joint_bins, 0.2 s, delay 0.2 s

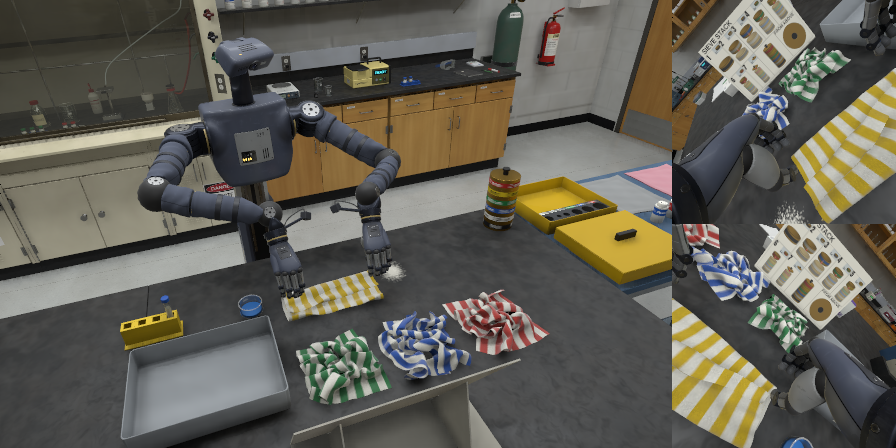R joints 86 24 -103 93 -134 65 -98, 605 -44 101, 2 0 -100, 100 3 2, 32, tips 15 25 124, 21 71 125, 4 73 125, -13 73 122, -27 74 109. L joints 55 42 -59 95 46 -64 32, 622 191 100, 2 0 -100, -96 27 -2, 32, tips 16 -25 124, 21 -71 125, 4 -72 125, -13 -72 122, -27 -74 109. Torso joints 787. Base. Camera 1549 -281 899, -79 31 -52, 40 92 -5

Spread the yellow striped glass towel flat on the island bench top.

127 129 124 154 111 147 150 91 128 128 128 128 128 128 128 128 128 128 128 128 128 128 128 115 144 131 158 113 131 145 92 128 128 128 128 128 128 128 128 128 128 128 128 128 128 128 128 128 128 128
